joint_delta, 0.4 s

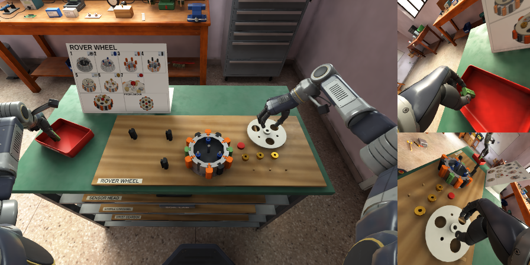R joints 38 75 -80 35 111 -86 -97, 584 -284 83, 0 1 -100, 0 100 1, 38, tips 15 20 125, 24 73 125, 6 73 125, -10 40 66, -21 39 59. L joints 61 58 -54 51 31 -58 20, 564 600 54, -1 0 -100, -77 -64 0, 10, tips 16 -30 124, 15 -65 125, 7 -45 63, -11 -43 56, -22 -42 51. Torso joints 604. Base. Head 0 52. Camera 110 1 638, 61 0 -79, 0 -100 0

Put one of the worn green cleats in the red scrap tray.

Rt500500500i500500500m500500500r500501499l500500499 L500500500498501501499509t500508500i500493500m500501505r500502504l501502502 B500500500 E500500
